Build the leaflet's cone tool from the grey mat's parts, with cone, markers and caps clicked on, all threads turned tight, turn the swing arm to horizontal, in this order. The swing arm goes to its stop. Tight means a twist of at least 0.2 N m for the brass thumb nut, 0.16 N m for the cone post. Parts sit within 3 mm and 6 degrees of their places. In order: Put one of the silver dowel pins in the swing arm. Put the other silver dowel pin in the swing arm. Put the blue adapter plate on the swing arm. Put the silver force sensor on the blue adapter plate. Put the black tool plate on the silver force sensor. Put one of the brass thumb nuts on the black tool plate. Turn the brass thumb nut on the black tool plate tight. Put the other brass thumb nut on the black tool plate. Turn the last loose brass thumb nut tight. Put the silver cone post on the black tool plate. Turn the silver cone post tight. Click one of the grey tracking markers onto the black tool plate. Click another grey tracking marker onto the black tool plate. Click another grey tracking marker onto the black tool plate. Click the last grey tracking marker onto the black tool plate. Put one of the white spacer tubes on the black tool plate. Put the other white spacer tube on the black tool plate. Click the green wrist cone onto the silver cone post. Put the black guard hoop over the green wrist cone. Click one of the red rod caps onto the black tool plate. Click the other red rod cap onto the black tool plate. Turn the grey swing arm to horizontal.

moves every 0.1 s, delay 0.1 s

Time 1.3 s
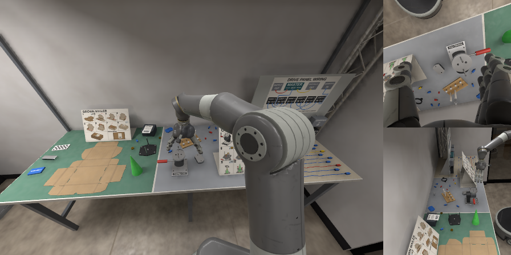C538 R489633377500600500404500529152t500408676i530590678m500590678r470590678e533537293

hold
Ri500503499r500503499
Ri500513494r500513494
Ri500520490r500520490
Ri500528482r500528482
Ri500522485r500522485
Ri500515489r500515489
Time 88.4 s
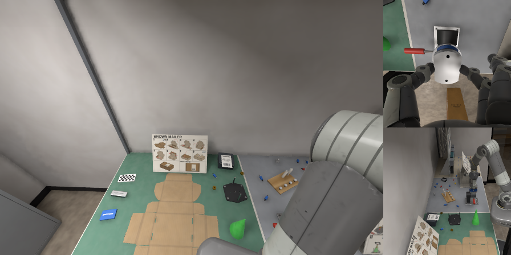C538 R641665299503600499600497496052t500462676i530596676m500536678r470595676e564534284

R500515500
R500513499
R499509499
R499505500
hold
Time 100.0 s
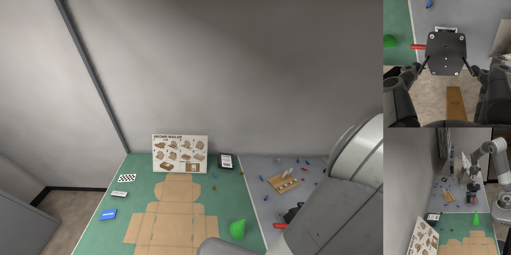C538 R642650298502600500600498496112t500429676i530604673m500564678r470604673e560529273

hold
Rm500475499
R500500500
Rt500515501
Rt500511501i500503498m500481500r500503498
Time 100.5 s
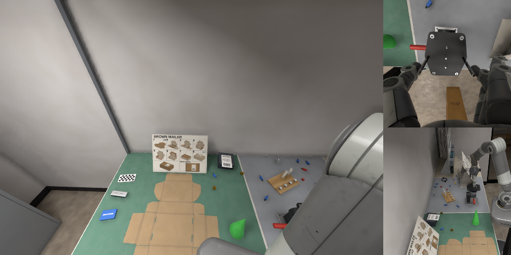C538 R642652298503600500600497497112t500429676i530604673m500565678r470604673e560530274

Rt500504500i500501499m500494500r500501499
R499500500t500499500i500501500m500501500r500501500
Rt500498500m500502500
Rt500497500i500502499m500503500
Rt500495500m500503500r500501499
Rt500495500i500510493m500507500r500511493
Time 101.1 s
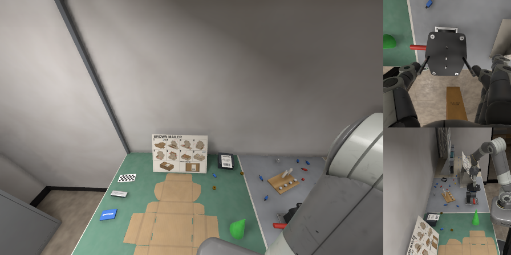C538 R642652299503600500600497497117t500427676i530604673m500568678r470603673e560530274

Rt500497500i500510493m500506500r500514491
Ri500515488m500504500r500516488
R500498505501501500500i500510492m500501500r500511491
R499497512501502500500t500501500i500510492r500508493
R498500520500504500500r500505496
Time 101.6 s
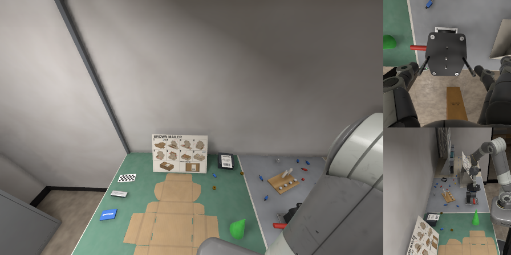C538 R642652299503600500600497496128t500423676i530618663m500574678r470619662e560530274

R497505526499505500500t500503500i500504496m500496500r500503497
R496510532500506500500t500511500m500489500
R494512536500507499500t500511500m500489500
R492513537500508499500t500510500m500489500
R491515539501509500500t500506500m500488500
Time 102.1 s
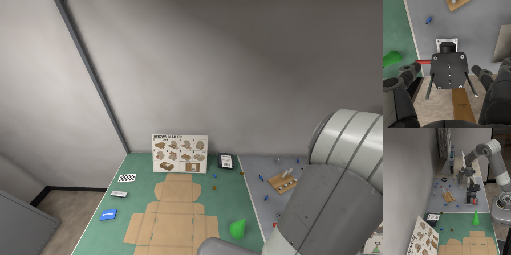C538 R640655314503600499599497485111t500431676i530620661m500565678r470624657e560533284

R489516538501509500500t500505500m500488500
R488516537500509499500t500506500m500488500
R486516536500510499500t500508500m500488500
R484517535501510500500t500509500m500488500
R484519533501511500500t500509500m500488500
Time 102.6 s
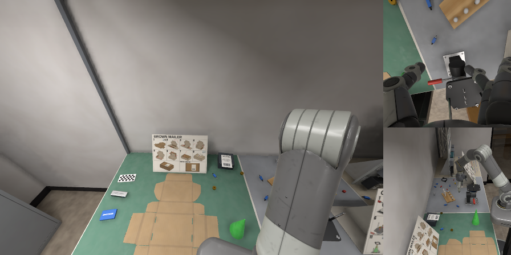C538 R634664335503600498594496467086t500439676i530619662m500549678r470624657e558540298

R483520532501511499500t500509500m500488500
R481520531501511499500t500509500m500488500
R481520530501511500500t500511500m500495500
R481521529500512500500t500512500m500494500
R480522529500512500500t500512500m500497500
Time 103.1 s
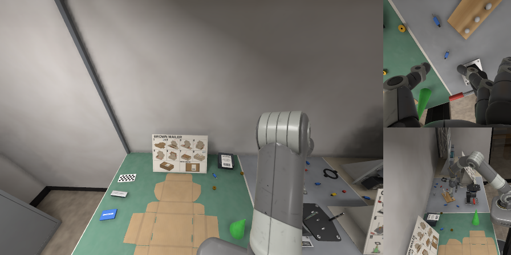C538 R624675353503600498585496448057t500452676i530619662m500532678r470624657e553550311

R479522528501512499500t500512500
R480522527501512499500t500502499m500496499e484522520
R480522527501511500500t500506498i500503497m500489497r500496503
R479523528500511500500t500502500i500505495m500499500r500501500
R478523527500512500500t500507499i500504497m500493498r500498502
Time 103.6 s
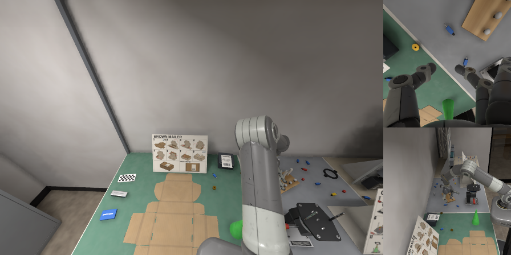C538 R613687369503600497571496429039t500463676i530619662m500526677r470624657e545562323

R478522527501512500500t500501501i500506494m500506502r500502499
R479522526501511500500t500503500i500505496m500505501
R480523524500510500500t500501501i500503497
R482522521500509500500
R485520517501507500500
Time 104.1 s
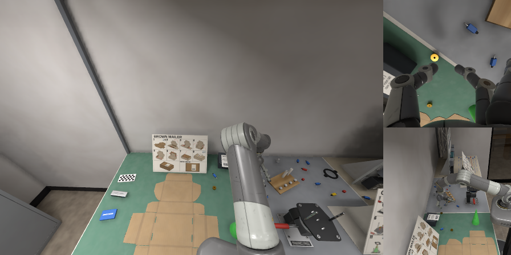C538 R601700384502600496553495415037t500468676i530624658m500528678r470625657e538576332

R491518511501505500500
R496515506
R498509502501501500500
hold
R500499500
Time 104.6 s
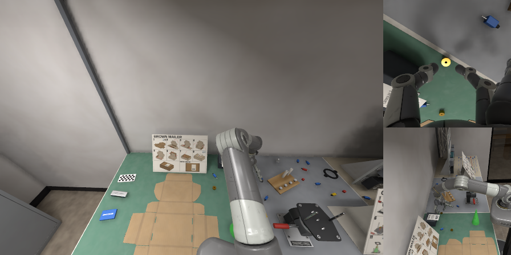C538 R596709389502600496546495411037t500469676i530624657m500529678r470625657e536584335

hold
R500501500
R500506500
R500512500
R500515501
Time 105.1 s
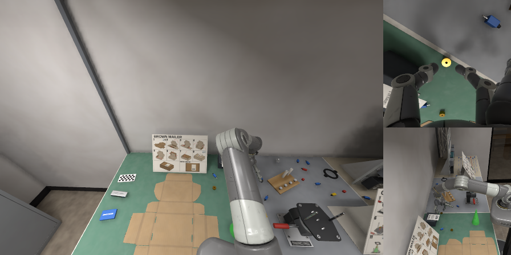C538 R596710390502600496546496411037t500469676i530624657m500529678r470625657e536584336

R500515500
R500511500
R500508500
R500505500
hold
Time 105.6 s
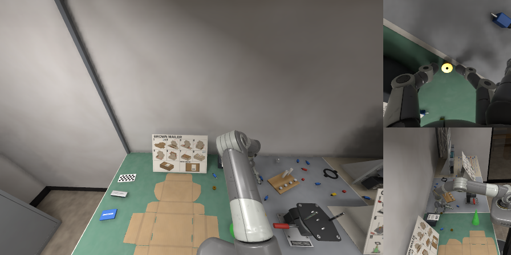C538 R596716390502600496546496411037t500469676i530624657m500529678r470625657e537589338

Rt500505500m500495500
hold
Rt500505500m500495500
Rt500505500m500495500
Rt500505500m500495500
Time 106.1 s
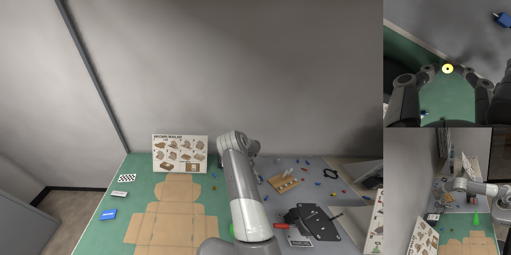C538 R596717390502600497546496411030t500472676i530624657m500525678r470625657e538589338

Rt500505500m500495500
Rt500505500m500495500
Rt500503499m500495498
Rt500509496i500494505m500486494r500496503
Rt500514494i500493506m500478490r500492506
Rt500515494i500492506m500478490r500492507
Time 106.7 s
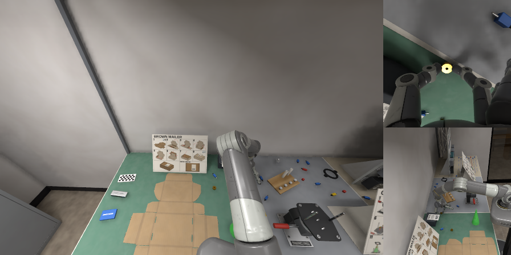C538 R596717390502600497546496411021t500476676i530623658m500520678r470624658e538589338

Ri500492506m500478491r500492506
Ri500492506r500492506
Ri500492505r500492506
Ri500492505r500497502
R500499499i500492505
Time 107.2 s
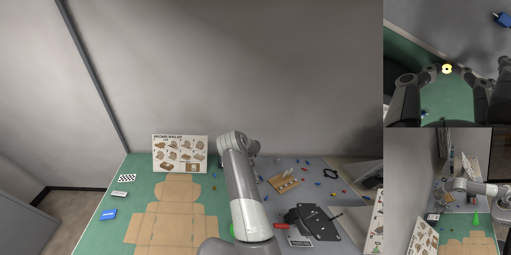C538 R596717390502600497546496411019t500477675i530611667m500519677r470607671e538589338

R500496499i500492505
R500489500i500492505r500499501
R501480499i500492504r500497502
R503472494
R506465489r500499500
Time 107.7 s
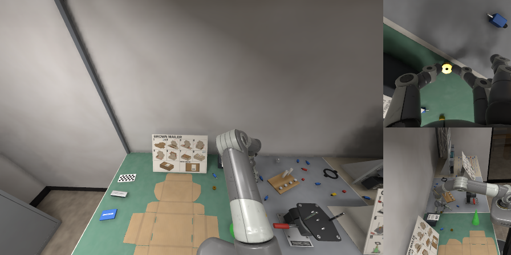C538 R597712389502600496546496411019t500477675i530599675m500519677r470607671e537586336

R510460482500499500500i500498501
R514456476499498500500r500499500
R516455471r500496502
R518455468499499500500i500499500r500494503
R519456467499498500500
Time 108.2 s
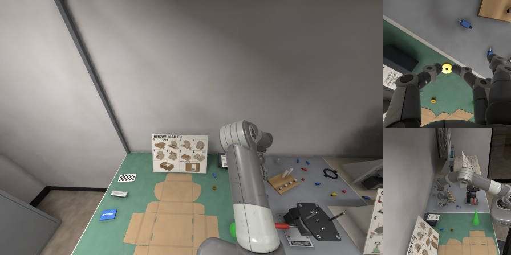C538 R603690378503600497548496412019t500477675i530595676m500519677r470604672e537568327

R519457466499498501500r500496502
R520458465499498501500r500496502
R520458465499498500500
R519459464499498500500
R519460462499498500500e504477472
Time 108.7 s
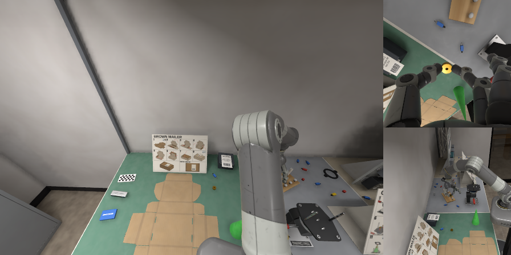C538 R613666359503600497551496414019t500477675i530594676m500519677r470597675e540550312

R520461460
R520463460499499500500
R520465458499498500500
R519469455
R519475452499499500500
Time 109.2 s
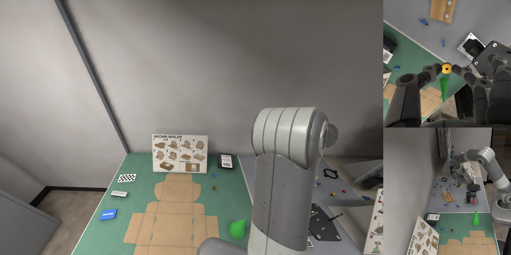C538 R623645337503600498554496416019t500477675i530594676m500519677r470597676e543536293

R518482449
R518492447499499500500
R518504446
R518516450499499500500
R518526456499498500500
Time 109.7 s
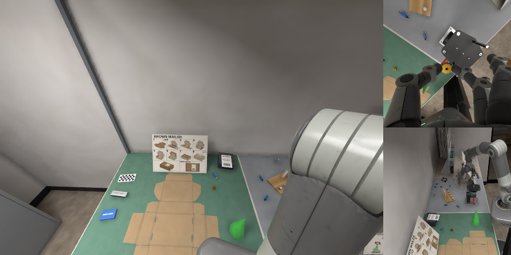C538 R633639309503600498555496417019t500477675i530594676m500519677r470597676e548529276

R516533466499498500500
R512535475499498500500
R509531484
R505526492
R502518497
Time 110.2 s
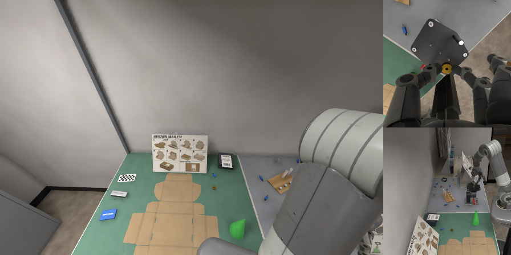C538 R640656291502600497558496419019t500477675i530594676m500519677r470597676e557532283

hold
hold
hold
hold
R501502501
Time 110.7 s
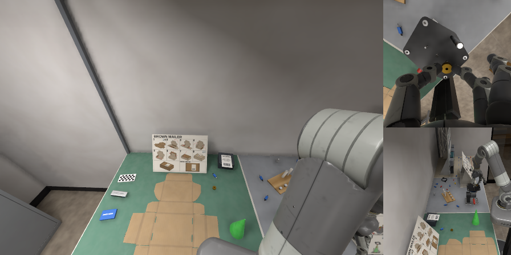C538 R641660291502600497558496419019t500477675i530594676m500519677r470597676e559534285

R502504501
R501506500
R500507500
R500506500
R500505500
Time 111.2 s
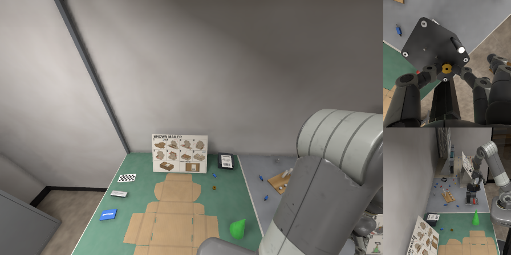C538 R641663291502600497558496419019t500477675i530594676m500519677r470597676e560535287

hold
hold
hold
hold
hold
R500500500500517500500
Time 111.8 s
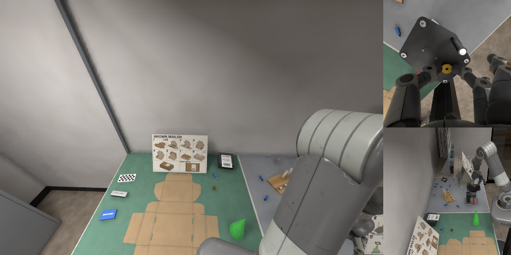C538 R641664291503600497558496419019t500477675i530594676m500520677r470597676e561535288

R500500500500531500500t500511497m500483494r500499500
R500500500500522500500t500504499m500494498
R500500500500508500500t500499500m500501500r500501500
Rt500498500m500502500r500501500
Rt500497500m500502500
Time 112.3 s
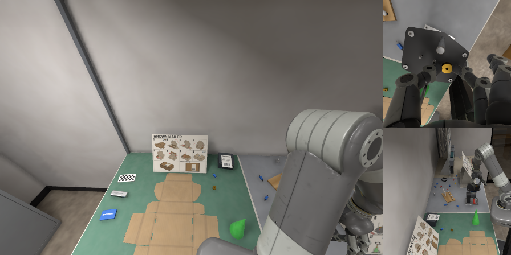C538 R641664291501600496530496405022t500476676i530594676m500521678r470597676e560537293

hold
Rt500498500
hold
R500499501i500530481m500496500r500528481
R500492501498500503500t500501500m500496499r500527482
R500485500496498506500t500506499i500519488m500490497r500518488
R501489501496486506500t500512497i500497502m500482493r500499500
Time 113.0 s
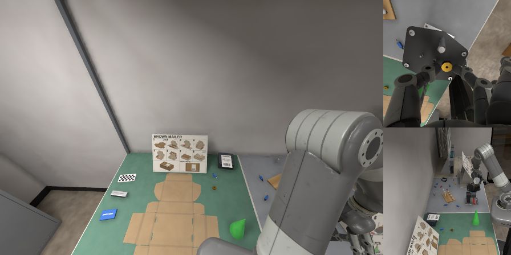C538 R641661291499600494531495405022t500475675i530620661m500520678r470620661e560537293

R501497501496474506500t500515495m500480491r500493506
R501500500496469506500t500500501i500506495m500505503r500505495
R501501501497471505500t500497502i500508494m500506504r500507494
R500505501498482503500t500501501i500502499m500500502r500501499
R500508500500498500500t500498501i500503497m500502501r500503497
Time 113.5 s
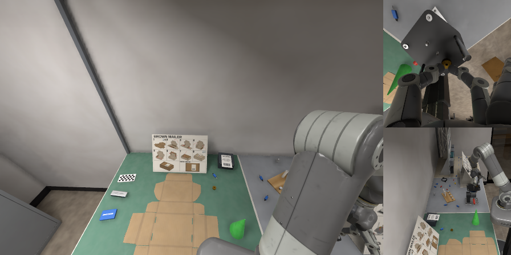C538 R641660291493599485571494430008t500482674i530623659m500512676r470622659e564538292

R499507499502523496500t500503500i500499500m500495499r500498502
R498504499504545493500t500498502i500504496m500508504r500504497
R498504499504554491500t500497502m500507504e486506515
R498504500503555490500t500501500i500504496m500502502r500499500e480509522
R498504500500555490500t500502499i500499501m500500501r500495504
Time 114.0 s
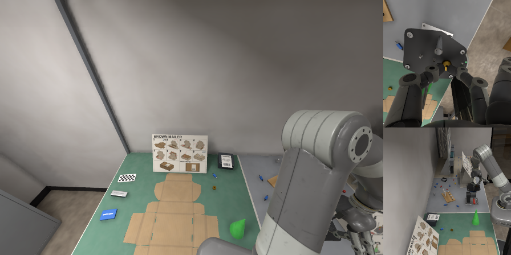C538 R641662291498600493514493401004t500483675i530620661m500509675r470624657e561539296

R498504500498555490500i500497503m500501501r500493506
R499504501496555490500t500501500m500503502r500492506
R500503502495552492500t500500501m500504502
R500499501496532495500t500499501i500502498m500505503r500498501
R500495500499508499500t500497501i500506495m500507503r500507495
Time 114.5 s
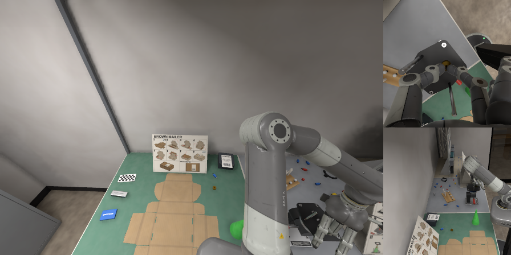C538 R641661291505599485426494434003t500483675i530617664m500510675r470614666e548554316

R500495498503479503500t500496501i500508493m500508503r500511492
R501497497505456507500m500506501
R502499497504447509500
R502499499503446509500i500503497r500502498
R501499501501446510500i500503497
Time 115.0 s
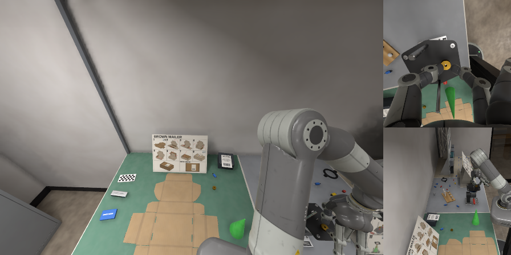C538 R641660291502600493479493402015t500480676i530622659m500518678r470623659e552544305

R501499501499447510500
R502500502496447510500r500503497
R501501502495450508500t500501500i500502498m500499500r500502498
R500505501497469505500t500504499m500495498r500501499
R499509500499494501500t500502500m500498500r500502498
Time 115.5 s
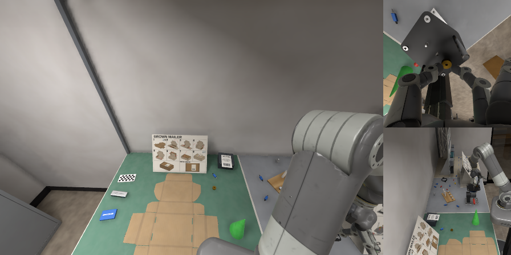C538 R641660291494599485570494429015t500480676i530622660m500518678r470622659e563538292

R500507499502523496500t500504499i500502498m500495499r500502498
R499503499505545493500t500506498i500499501m500491497r500499501
R499503498505553491500i500494505r500494505
R499503499503555490500i500492506m500492497r500492506
R499503500500556489500i500491506m500494498r500491507e475517531
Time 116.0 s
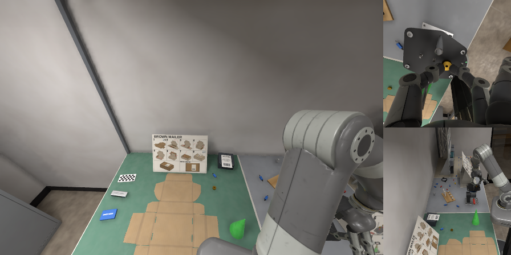C538 R641662291498600493515494401009t500483675i530618663m500515677r470618663e561539296

R499504501498556490500t500504499i500493505r500493505
R499503501496555491500i500493505m500495499r500494504
R500502501495551492500i500493504r500497502
R500498500496532495500t500502499i500499500m500497499r500503498
R500494499498508498500t500499500i500509493m500501500r500511492
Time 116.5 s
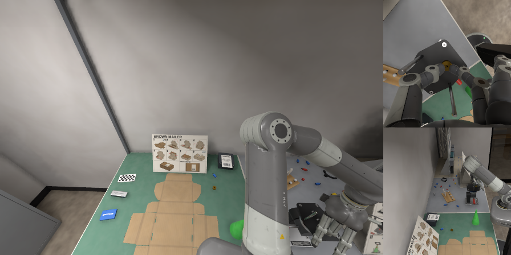C538 R641662291505599485426494433008t500483675i530605672m500514677r470609670e548554316

R501494497502479503500t500496501i500515489m500504501
R501497498505456507500i500515488r500507494
R502499498505447509500i500511491r500506495
R502500499503446510500r500505496
R501499501501446510500i500503498r500505496
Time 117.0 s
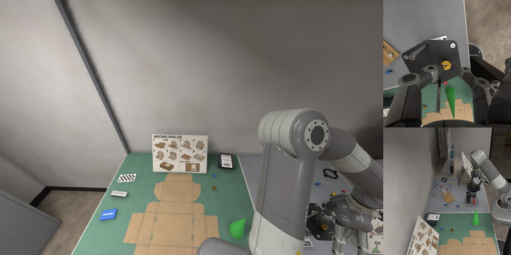C538 R641660291502600493479494402014t500480676i530623658m500518678r470619662e553544304

R501499501499446510500r500505496
R501500501496447509500
R501501502495451508500t500501500m500499500
R500505502497469505500t500503499i500498502m500495498r500501499
R500509500499494501500t500501500i500499500m500499500r500502498
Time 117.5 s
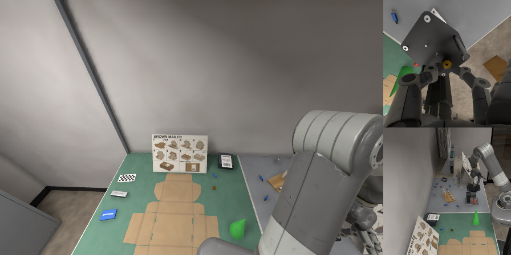C538 R641660291494599485570494429014t500480676i530625657m500518678r470623659e563538292

R500507499502523497500t500503499i500498501m500495499r500501499
R499503498505545493500t500504499i500495504m500495499r500498502
R498503498505554490500i500494505r500496503
R498503499503555490500m500495498r500495504
R498504500500555490500t500505498i500492506m500494498r500495504
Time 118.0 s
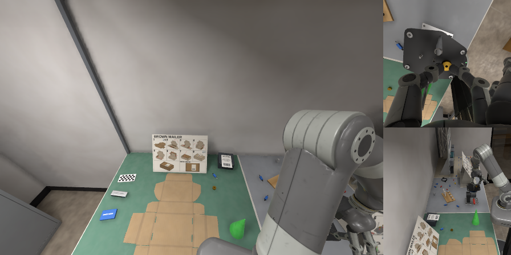C538 R641662291498600493515494401010t500481675i530619662m500514677r470618663e561539295

R499504501498556490500t500506498i500492506m500492498r500496503e473527542
R499503501496556490500i500492505m500492498r500496502
R499503501495551492500t500506498i500492505m500491497r500497502
R500503501496532495500i500492505m500492497r500498501
Rt500504499i500492505m500494498
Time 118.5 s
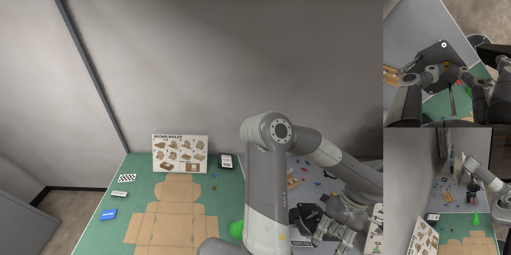C538 R641662291506599485426494433008t500483675i530608669m500514677r470607671e548554316

R501503499500502500500t500503499i500492505m500495498
Ri500493504m500496499
Rt500502500i500496502r500506496
R500498499t500501500i500505497m500498499r500509494
R500494499500497500500t500498501i500516490m500502501r500517488
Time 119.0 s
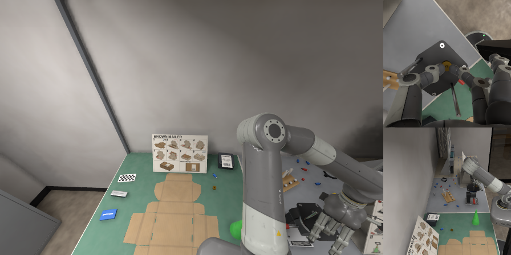C538 R641662291506599484423494436008t500483675i530598675m500514677r470604673e547557319

R501494499503478503500t500496501i500520488m500504501r500514490
R500497499505457507500i500519487m500505501r500516487
R501499497504447509500i500513490
R502499499503446510500r500505496
R502499501501446510500r500504496
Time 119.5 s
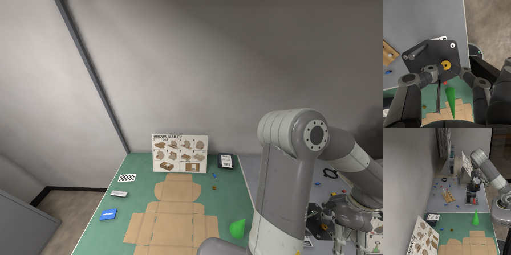C538 R641660291502600493479493402015t500480676i530623659m500518678r470622659e552544304

R502499501499446510500r500502498
R501500501497447510500
R500501502495450508500t500502500m500498500
R500506501497469504500t500503499i500501499m500495499r500499501
R500509500499494501500t500502500m500499500r500500499
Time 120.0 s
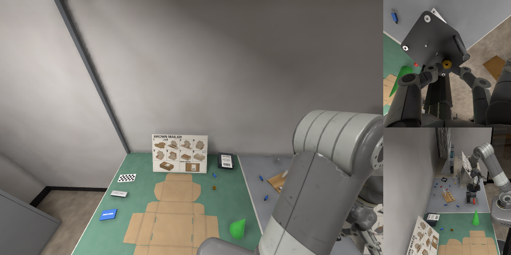C538 R641660291494599485570494429014t500480676i530623658m500517678r470624657e563538292

R500507499502523497500t500504499m500495498r500499501
R499503499505545493500t500507498i500496503m500492497r500493506
R499503499505554491500t500508497i500492506m500489496
R499503499503555490500t500508497i500491507r500492506
R498503500500556490500i500494505r500492506
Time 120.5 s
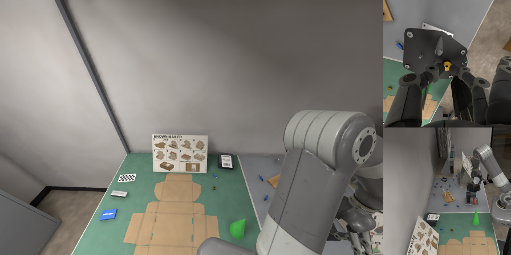C538 R641662291498600493515494401009t500483675i530614666m500515676r470618662e561539295

R499503501498556490500i500498502r500492506
R499503501495555490500i500499500r500492505
R499503502494551492500t500503500m500490497r500493504
R500498501496532495500t500501500i500505496m500494498r500500499
R501494500499508499500t500496502i500511492m500499500r500512492
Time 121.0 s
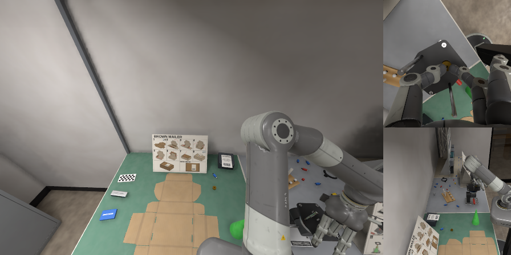C538 R641662291506599485426494433004t500486673i530604673m500514677r470607670e548553315

R501494498502479503500t500493502i500520485m500504501r500517488
R501497498505456507500i500517487m500506502r500514489
R501499498505447509500i500512491
R502499498503446510500i500505496
R501499501501446510500i500503497
